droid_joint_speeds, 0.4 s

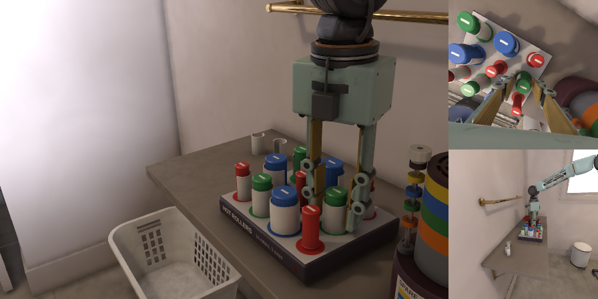R joints 19 71 42 0 68 -39, 1051 -350 77, 0 0 -100, 34 -94 0, 49. Torso joints 153. Camera 635 -748 439, 44 80 -41, 86 -51 -7

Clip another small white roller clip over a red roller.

[0.00, -0.09, -0.01, 0.01, 0.09, 0.01, 0.72, 0.001]
